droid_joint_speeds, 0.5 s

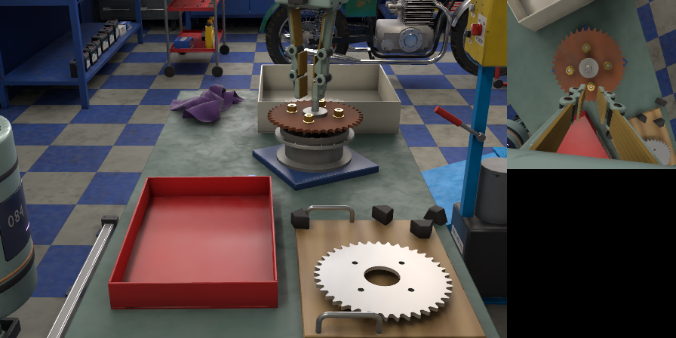R joints -14 30 112 0 38 136, 697 166 188, 0 0 -100, 85 -53 0, 26. Torso joints 158. Camera 635 -1069 561, -4 91 -41, 100 4 -1

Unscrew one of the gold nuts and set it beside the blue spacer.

[0.00, 0.09, 0.04, 0.00, -0.13, 0.02, 0.85, 0.000]
